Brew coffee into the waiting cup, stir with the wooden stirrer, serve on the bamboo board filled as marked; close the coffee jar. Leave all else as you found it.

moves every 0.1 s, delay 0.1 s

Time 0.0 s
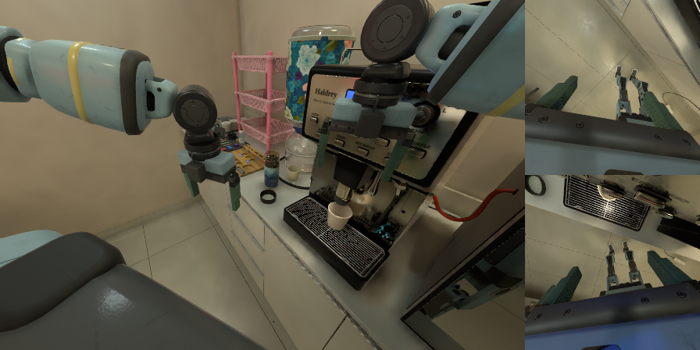C534 R546552325500600501591501458110e592518268 L472577331501600500591499459110e401504305 E524534

hold
E491499
E468496
E436492
E403488
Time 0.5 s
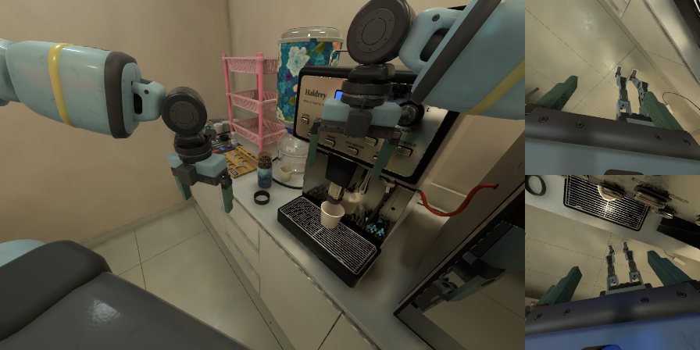C533 R529553331500600500597501474110e585518282 L456578325501600500597499475110e390504288 E514533

E378485
E364484
E363484
E376485
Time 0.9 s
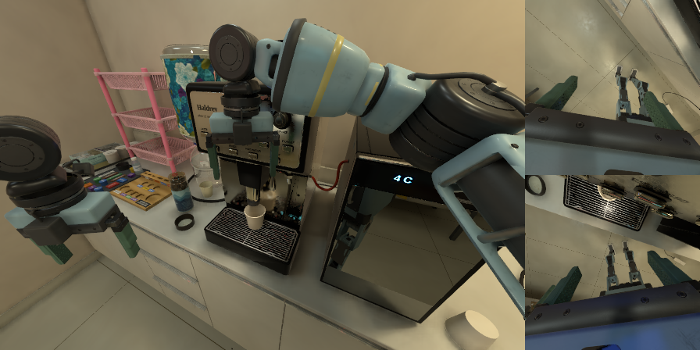C529 R475554332499600500597501524110e548520317 L414579291500600501597499525110e375506226 E485529

E401488
E437492
hold
hold
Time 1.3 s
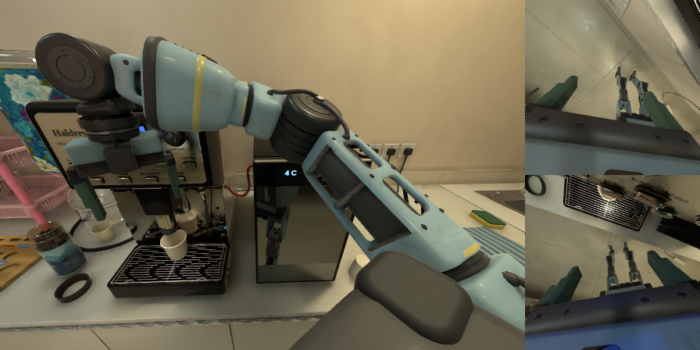C527 R442555318499600500583501556110e515521328 L398580258500600501582499557110e383506184 E465527

hold
hold
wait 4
B500502499
B500504498
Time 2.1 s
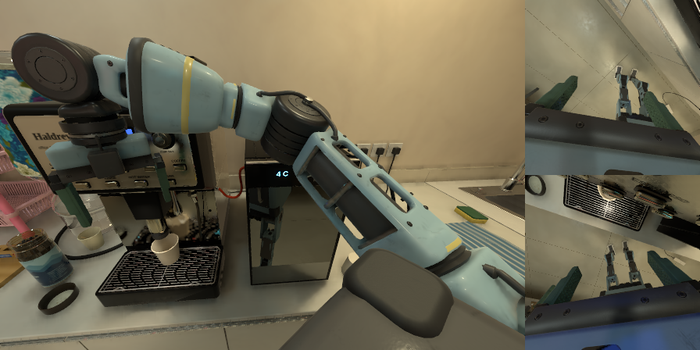C527 R440555317499600500582501557110e513521328 L398580257500600501582500558110e383507182 E465527

B501505497
B501507497
B501509496
B501510495
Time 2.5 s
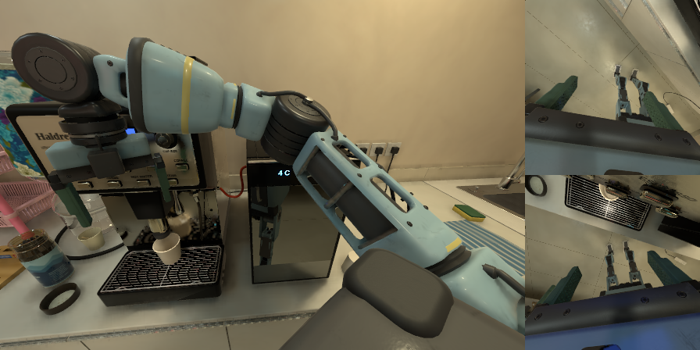C527 R440555317499600500582501557110e514521328 L398580257500600501582500558110e384506182 E465527

B501511494
B502513493
B502515493
B502516492
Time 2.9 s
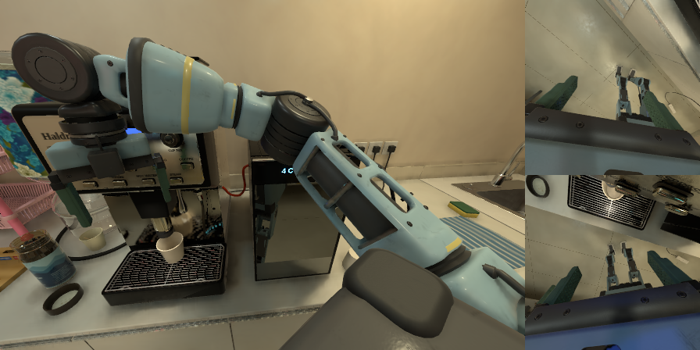C527 R440555317499600500582501557110e513521328 L398580257500600501582500558110e383506182 E465527

B502517491
B502519490
B502521490
B503522489
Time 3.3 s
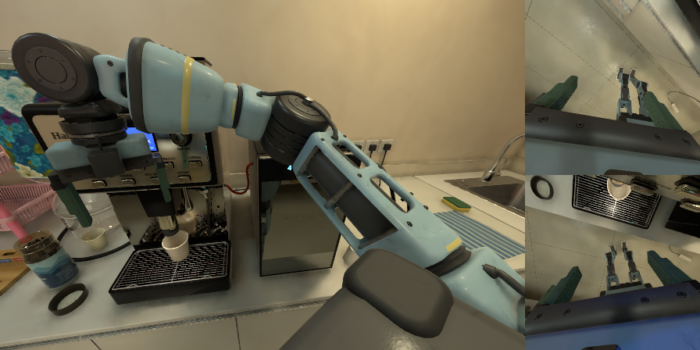C527 R440555317499600500582501557110e513521328 L398580257500600501582500558110e383506182 E465527

B503523488
B503525488
B503526487
B503527486
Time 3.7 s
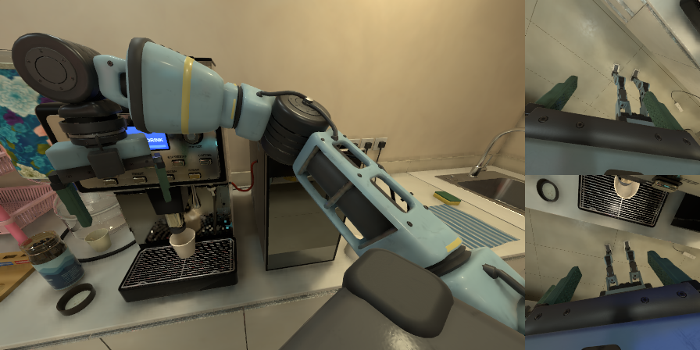C527 R440555317499600500582501557110e514521329 L398580257500600501582500558110e385507183 E465527

B504528486
B504529485
B504530485
B504532484
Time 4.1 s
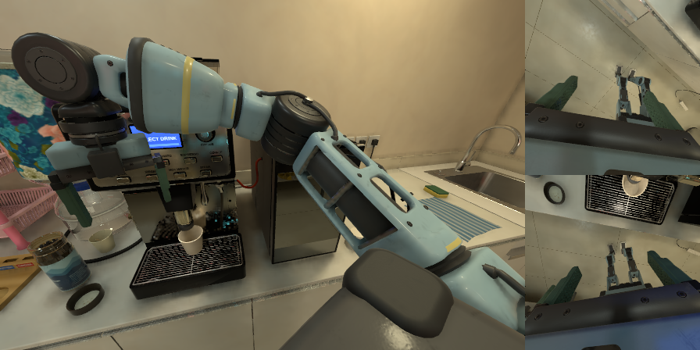C527 R440555317499600500582501557110e514521328 L398580257500600501582500558110e384507182 E465527

B504533483
B504534483
B504534483
B504535482
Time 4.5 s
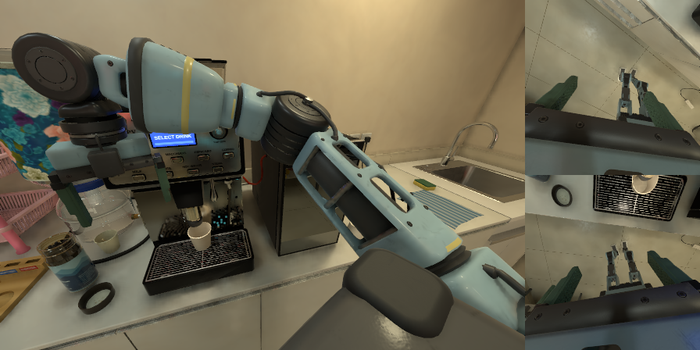C527 R440555317499600500582501557110e515521329 L398580257500600501582499558110e386506183 E465527

B505536482
B505537482
B505537481
B505537481
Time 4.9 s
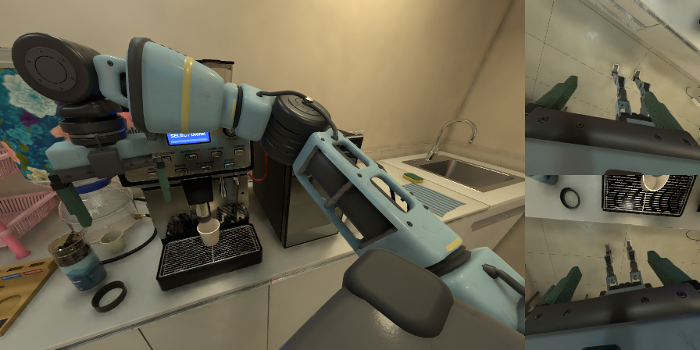C527 R440555317499600500582501557110e514521328 L398580257500600501582499558110e384506183 E465527

B505538481
B505539480
B505539480
B505540480
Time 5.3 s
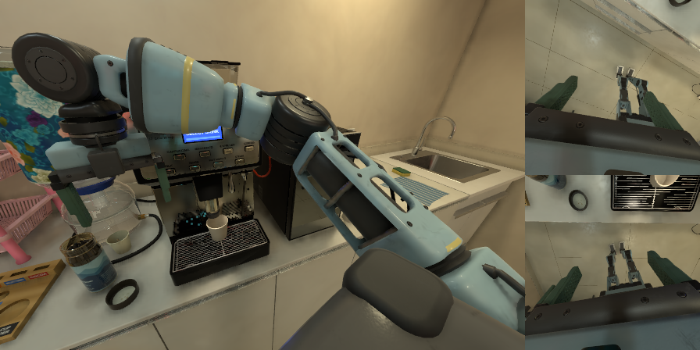C527 R440555317499600500582501557110e514521328 L398580257500600501582499558110e384506183 E465527

B505540480
B505540480
B505540480
B505540480
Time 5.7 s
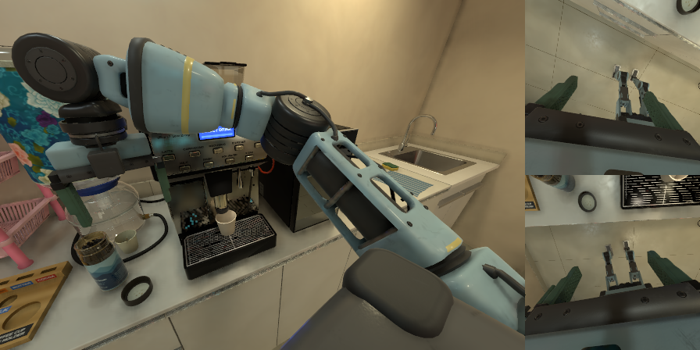C527 R440555317499600500582501557110e514521328 L398580257500600501582500558110e384506183 E465527

B505540480
B505540480
B506540479
B506540479
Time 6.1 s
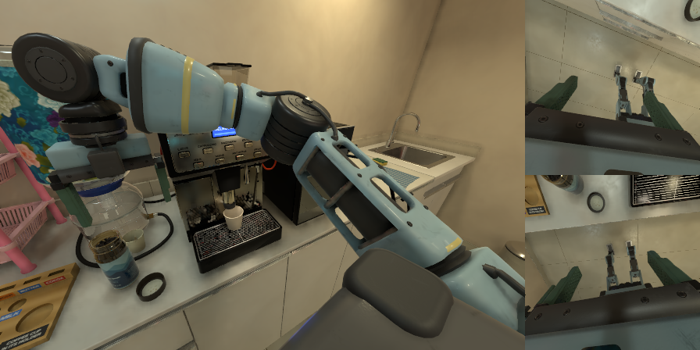C527 R440555317499600500582501557110e514521328 L398580257500600501582499558110e384507183 E465527

B505539480
B505539481
B505539481
B505538481
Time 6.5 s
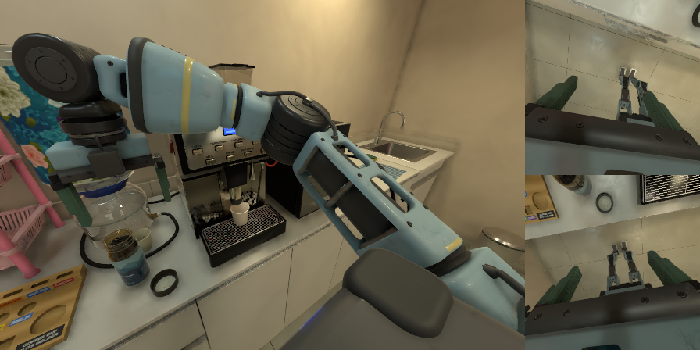C527 R440555317499600500582501557110e514521328 L398580257500600501582500558110e384506183 E465527

B505537481
B504537481
B504537481
B505536482
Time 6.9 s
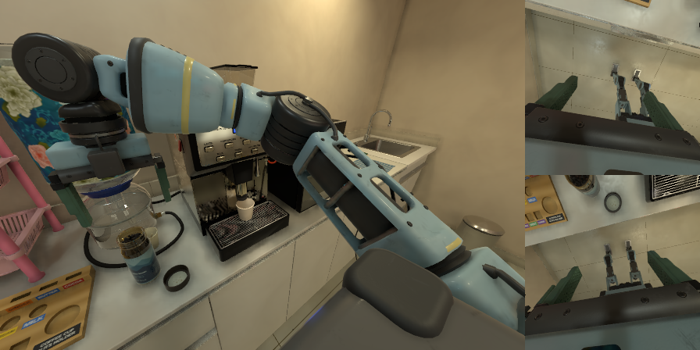C527 R440555317499600500582501557110e514521328 L398580257500600501582500558110e384506183 E465527

B505535483
B504534483
B504533483
B504532483
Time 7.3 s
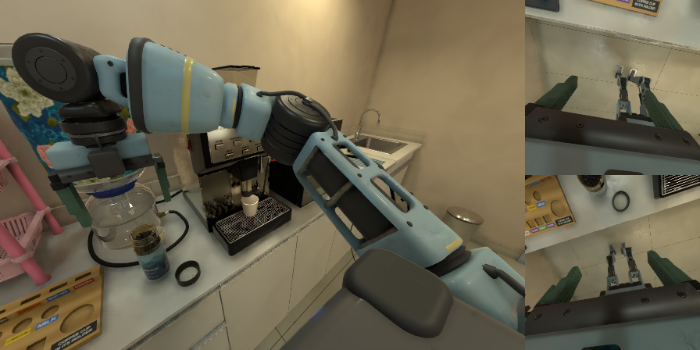C527 R440555317499600500582501557110e515521329 L398580257500600501582499558110e386507183 E465527

B504531484
B504530485
B504529486
B503528486
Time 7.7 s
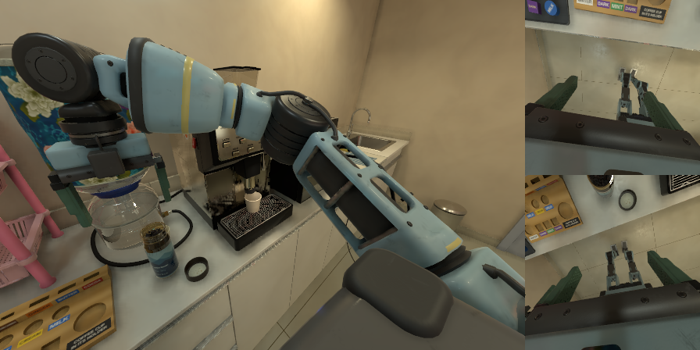C527 R440555317499600500582501557110e514521328 L398580257500600501582499558110e384507183 E465527

B503527486
B503526487
B503524488
B503523489
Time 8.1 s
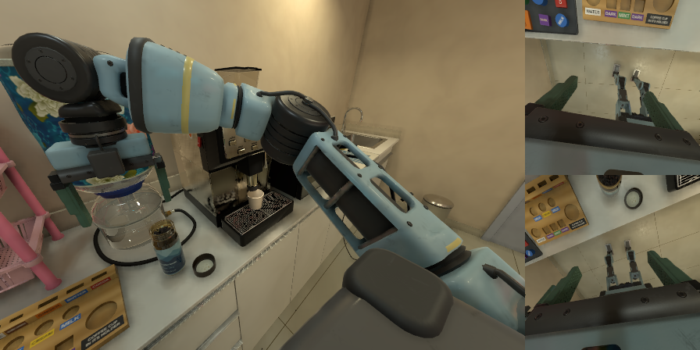C527 R440555317499600500582501557110e514521328 L398580257500600501582499558110e384507183 E465527

B503522489
B502520489
B502518490
B502517492
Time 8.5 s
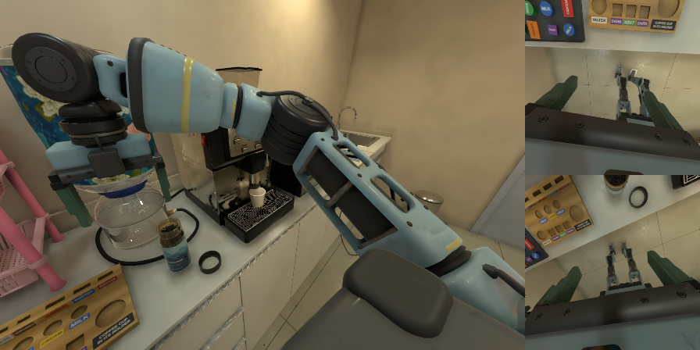C527 R440555317499600500582500557110e514521328 L398580257500600501582499558110e384507183 E465527

B502516493
B502514493
B502513493
B501511494
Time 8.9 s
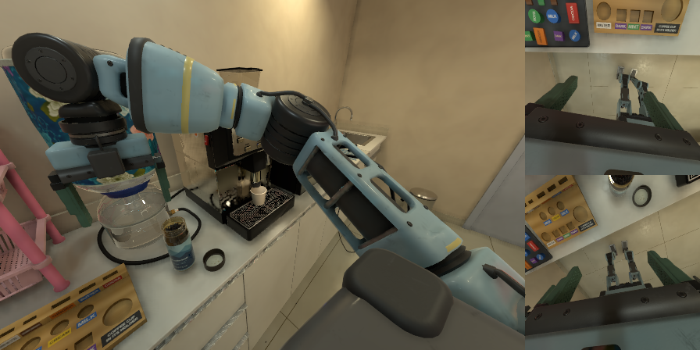C527 R440555317499600500582501557110e514521328 L398580257500600501582499558110e384507183 E465527

B501509495
B501508496
B501507497
B500505498
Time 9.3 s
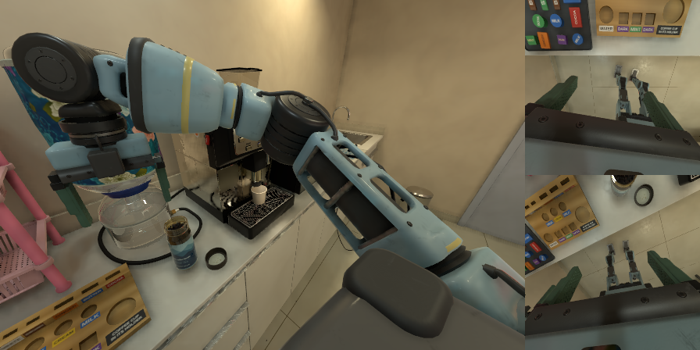C527 R440555317499600500582501557110e514521328 L398580257500600501582499558110e384507183 E465527

hold
B500501499
hold
hold
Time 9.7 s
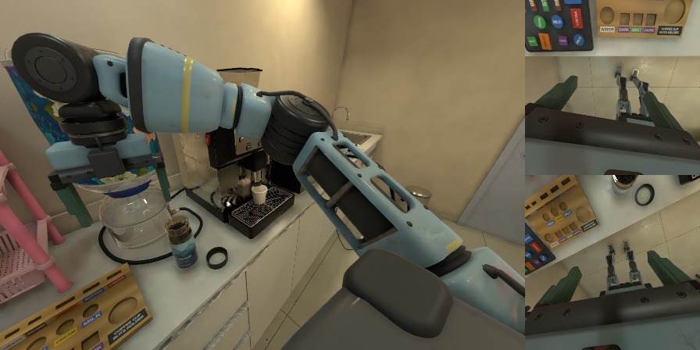C527 R440555317499600500582501557110e513521328 L398580257500600501582499558110e383507182 E465527

hold
hold
hold
R510499513503499503460 L498497515505507502490
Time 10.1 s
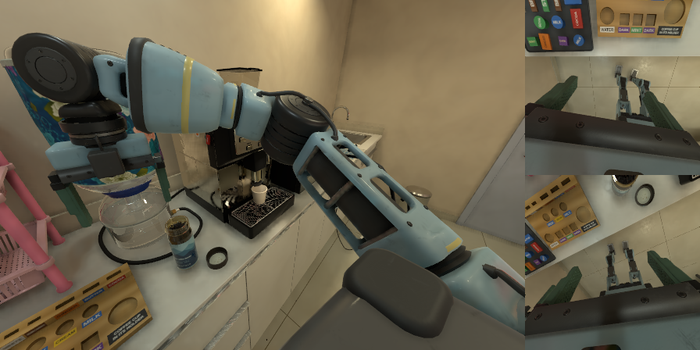C527 R440555317499600500582501557110e514521328 L398580257500600501582499558110e384507183 E465527

R521498527507499506460 L496494532510514504500
R531496539510499509460 L496492545514519505500
R536495545512498511460 L496492553517523505500
R538494547513497512460e560504518 L495495555517524506500
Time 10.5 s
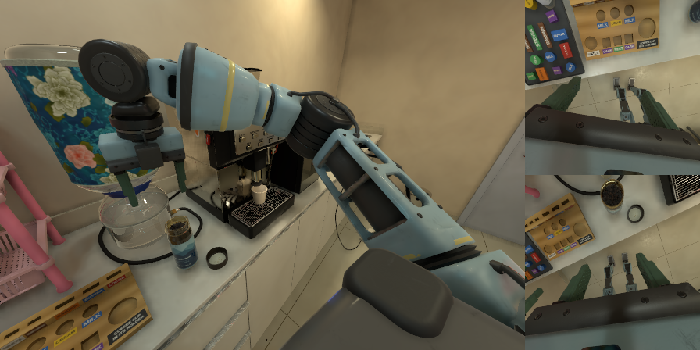C527 R453554332487598514581503559061e532522336 L396577275497598521595496532100e383507189 E465527

R538494547513497512460e561506513 L495497552517523506500
R538494547513498511460e560511509 L496499542515519505500
R538494547513498511467e558516506 L497500530511513504500
R538494547512498511500e556518502 L499501516506507502500
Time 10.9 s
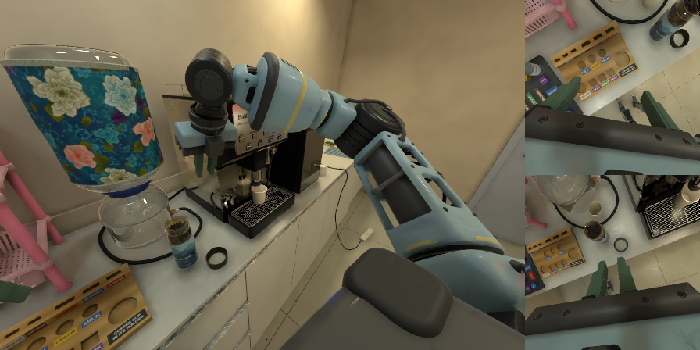C527 R472551356467588534577505563000e559526341 L395577294499590543600500503100e380511196 E465527

R538494547512498511500
R538493546513498512500
R538495546513498512500
R538496547513497511500
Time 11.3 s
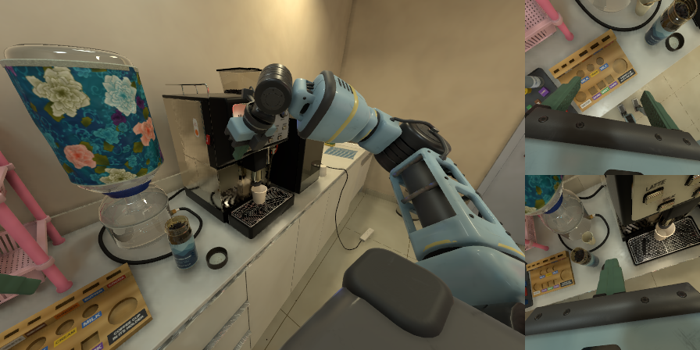C527 R489548376451572549574505567000e583537339 L395576295499590544600500502100e380511197 E465527

R538496547513497511500e544523484
R538495547513498512500e541520481
R538496546513498512500
R539496545513498512500
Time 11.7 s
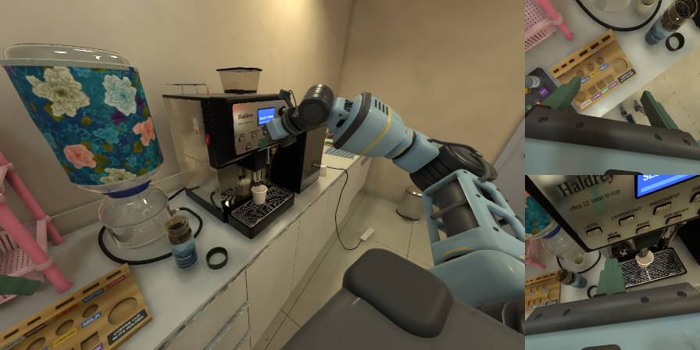C527 R507547397438552559571504570000e601547331 L395576295499590544600500502100e380511196 E465527

R539496545513498512500
R539496546513498512500
R538497545513498512500
R535497541512498511500
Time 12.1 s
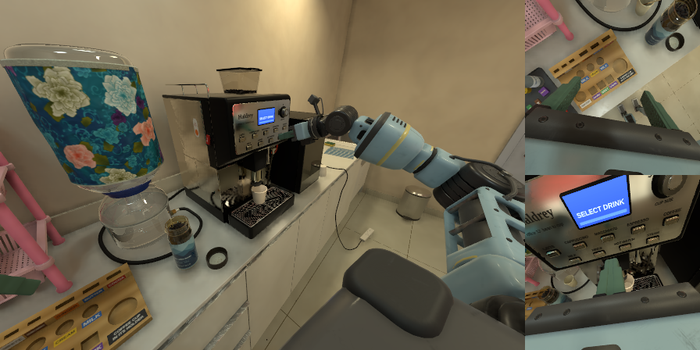C527 R524545416429528565568502573000e609553325 L395576295499590544600500502100e380511196 E465527

R532496537511498510500
R527496531509499508500
R521498523507499506500
R512499513505499504500
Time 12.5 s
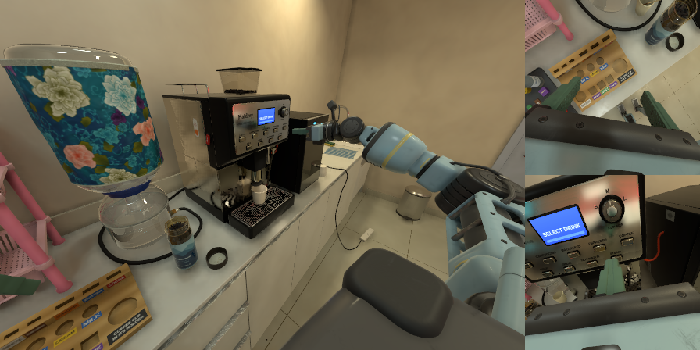C527 R536544428426512566566501575000e609555325 L395576295499590544600500502100e380511196 E465527

R504500505
hold
hold
hold
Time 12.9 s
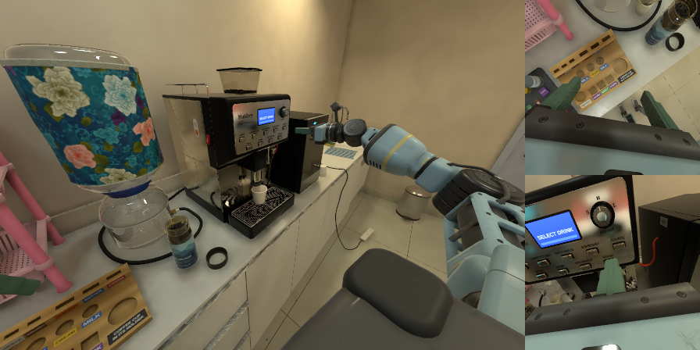C527 R536544429425510566566500575000e608556325 L395576295499590544600500502100e380511196 E465527

hold
R494503511
R488505522
R485507526
R486506525
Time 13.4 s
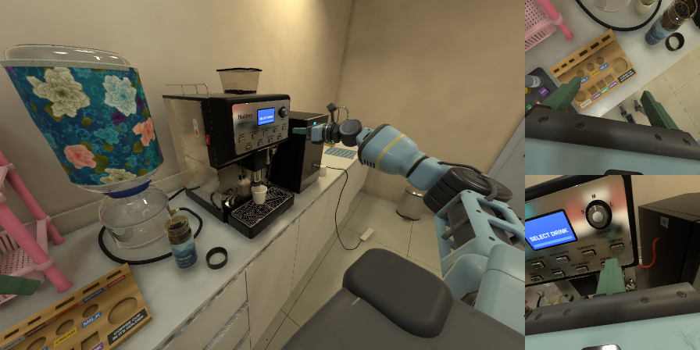C527 R533545435425510566566500575000e601556331 L395576295499590544600500502100e380511196 E465527

R487504518
R489501512
R490499510
R490499509
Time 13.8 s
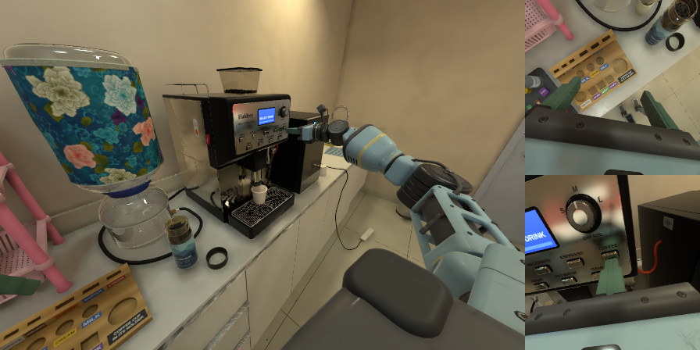C527 R527547443425511566566500575000e593557337 L395576295499590544600500502100e380511197 E465527

R492500507
R494500506
R500500500
R507500494
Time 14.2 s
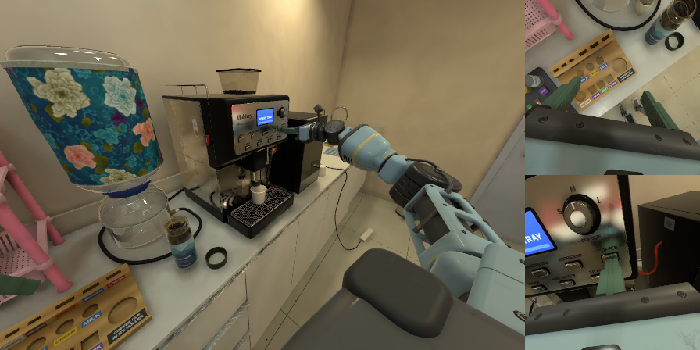C527 R526547444425511566566500575000e593557337 L395576295499590544600500502100e379512197 E465527

R514500488
R519500484e522497486
R519499484
R514499487
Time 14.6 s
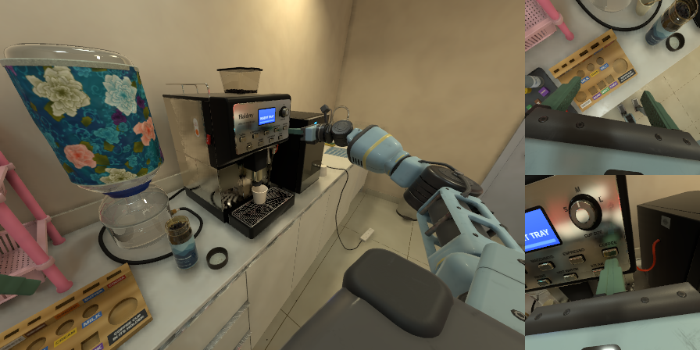C527 R533547438426510566566500575000e602556331 L395576295499590544600500502100e380511196 E465527

R507501494
hold
R500500500
hold
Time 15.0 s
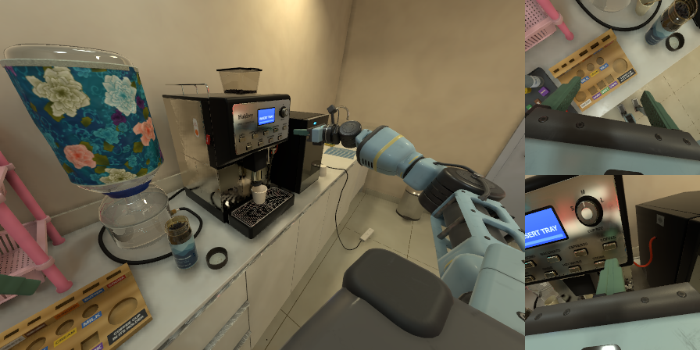C527 R536547435425511566566500575000e604556329 L395576295499590544600500502100e380511196 E465527

hold
hold
E506501
E525504
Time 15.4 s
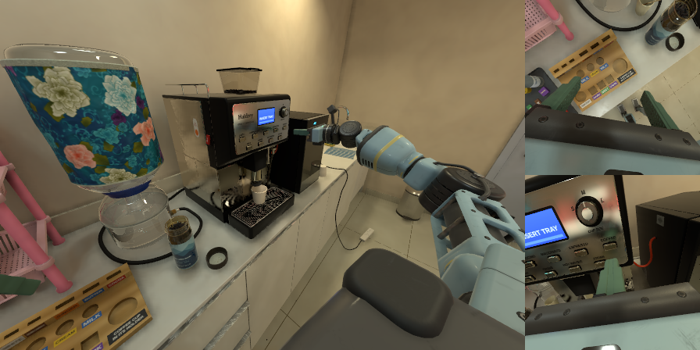C527 R537547435426510566567500575000e604556329 L395576295499590544600500501100e380511197 E465527

E553509
E586514
E614519
E637523
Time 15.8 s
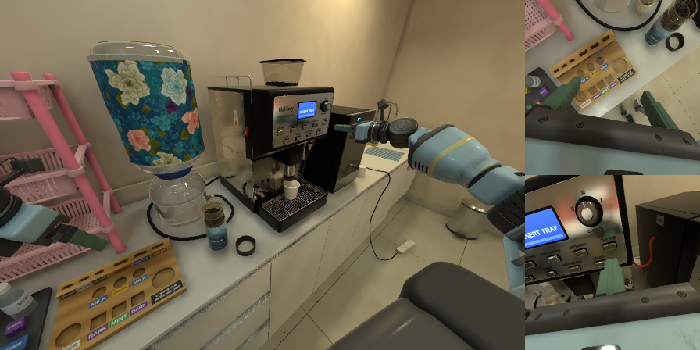C530 R599546414450510586586500550000e630555291 L421575325513590542595500470100e376510236 E483530

E650525
E655526
E650525
E635522
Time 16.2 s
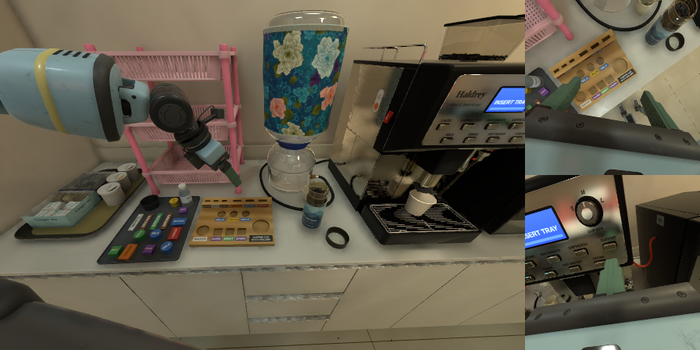C536 R692543313514510598599500486000e641553198 L497573353536590525557500418100e407508311 E521536

E612518
E581513
E548508
hold
